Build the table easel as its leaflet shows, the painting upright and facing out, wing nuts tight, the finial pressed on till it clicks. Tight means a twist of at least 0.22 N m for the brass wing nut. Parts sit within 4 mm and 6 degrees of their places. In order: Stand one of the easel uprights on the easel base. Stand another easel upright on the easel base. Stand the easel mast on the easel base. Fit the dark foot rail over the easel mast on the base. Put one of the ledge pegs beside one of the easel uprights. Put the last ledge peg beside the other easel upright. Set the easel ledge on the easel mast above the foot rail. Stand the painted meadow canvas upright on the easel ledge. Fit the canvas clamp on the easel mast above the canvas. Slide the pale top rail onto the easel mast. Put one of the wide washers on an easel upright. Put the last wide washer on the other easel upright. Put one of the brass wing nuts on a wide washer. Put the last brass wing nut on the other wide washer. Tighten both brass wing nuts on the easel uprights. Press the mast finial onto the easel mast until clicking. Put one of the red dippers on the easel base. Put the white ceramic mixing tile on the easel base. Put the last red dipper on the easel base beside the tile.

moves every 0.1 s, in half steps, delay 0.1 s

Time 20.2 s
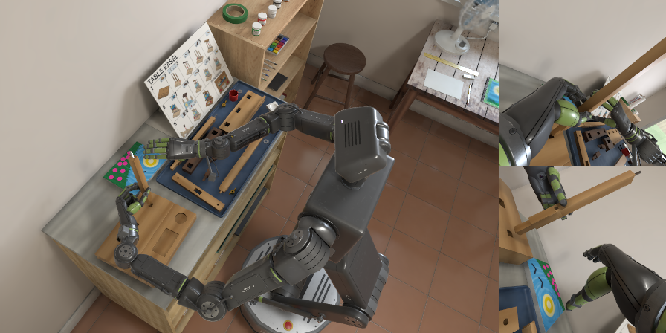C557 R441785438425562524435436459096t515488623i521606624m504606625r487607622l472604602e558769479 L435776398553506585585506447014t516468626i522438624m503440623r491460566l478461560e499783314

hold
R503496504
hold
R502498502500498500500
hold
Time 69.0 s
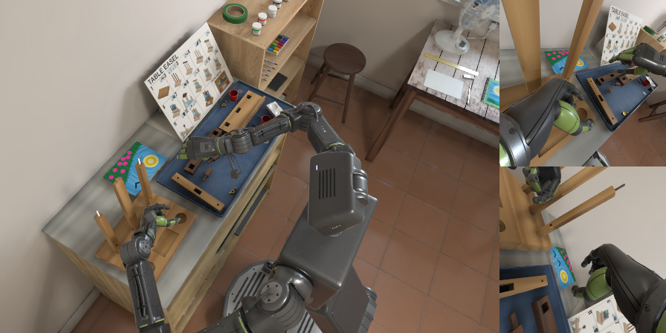C557 R469781439454585525412460475029t515516624i515577625m507543574r490540566l479539560e579756473 L461783386567560544566479428029t515483624i515423625m506457574r490460566l478461560e469765279

R525514569468516490500 L537496596487498512500
R525516569468516490500 L535502594487496512500e481488599
R523518570468516490500 L531506597488494514500e487486601
R523520568468514490500 L527512595490494515500e495490603
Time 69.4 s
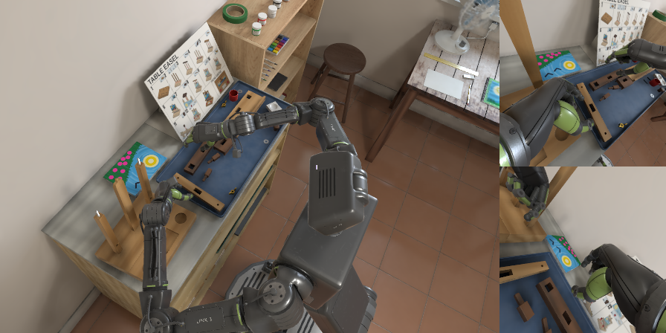C557 R474785454463593508407464496029t515516624i515577625m507543574r490540566l479539560e588753475 L468784408561570538569477432029t515483624i515423625m506457574r490460566l478461560e464763301

R523520566468514490500 L524518594492492517500e505494600
R523520564467516492500 L520526590492486519500e515496595
R524520563467516492500 L513534585495484521500
R524524561469514492500 L503544572499482522500
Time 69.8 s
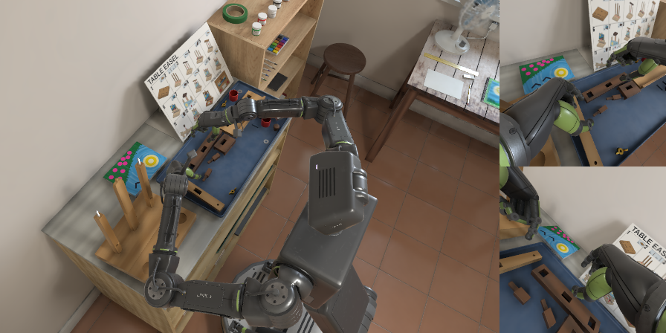C557 R479790469470595487405472515029t515516624i515577625m507543574r490540566l479539560e593751475 L472790429548580537577482439029t515483624i515423625m506457574r490460566l478461560e467762322

R524524559469514492500 L496550559501480524500
R524524557467514492500 L491548540503480520500
R526526557467514492500 L491542523504482516500
R525526553467514494500 L491532511504486512500
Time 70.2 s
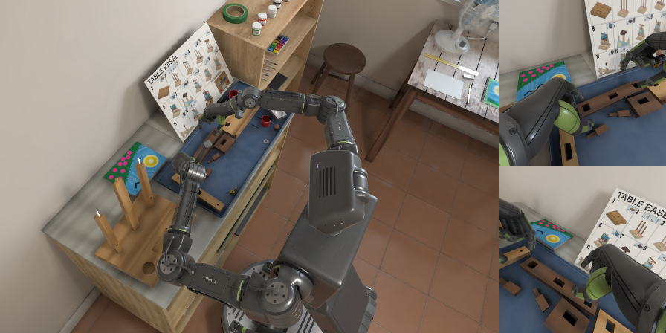C557 R485796482473590467406484531029t515516624i515577625m507543574r490540566l479539560e594753475 L470801442529586542587495450029t515483624i515423625m506457574r490460566l478461560e472767332

R527526551469514494500 L493520505503492508500
R524522543473512495500 L498508500501496504500
R521518534477510497500
R515512520484506498500
